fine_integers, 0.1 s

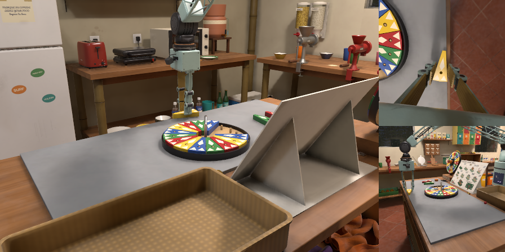R 1046 -134 56, 0 0 -100, 99 -17 0, 39. Base. Camera 6 592 431, 76 -55 -34, -59 -81 -1
104579,-13398,5623,24011,20249,23,3934,0,0,0

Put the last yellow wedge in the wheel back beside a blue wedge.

103800,-13355,8320,23832,20456,27,2768,-5,2,0
